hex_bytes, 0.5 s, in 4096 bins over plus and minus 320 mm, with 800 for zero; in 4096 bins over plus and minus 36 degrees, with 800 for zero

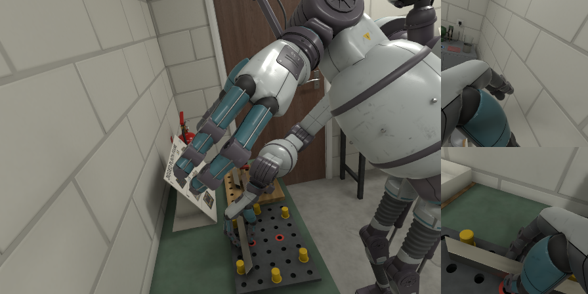R -55 689 655, 1 95 -33, -100 -1 -5, 20, tips 21 38 153, 34 78 155, 9 78 155. L -52 134 295, -81 58 -1, 3 5 100, 119, tips 21 14 152, 30 -130 154, 6 -130 154. Base. Camera 1596, -9 44 89, 98 19 0

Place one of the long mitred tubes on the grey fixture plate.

7FE800806800800800B7D7F979D80D8068488097FF84E805800800800800800800000800800800800800800800800800800800800
